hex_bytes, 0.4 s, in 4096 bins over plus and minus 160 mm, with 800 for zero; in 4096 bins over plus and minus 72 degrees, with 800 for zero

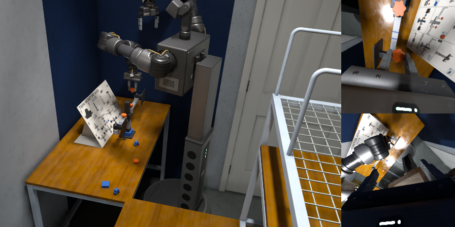R -98 531 1950, 0 100 0, 77 0 64, 110. L -187 954 1933, 0 100 0, -98 0 22, 32. Base. Camera 2013, 4 50 86, 100 -7 0

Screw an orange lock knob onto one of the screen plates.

8008008008008008000006867868E07FD7FD7E8FFF800800800
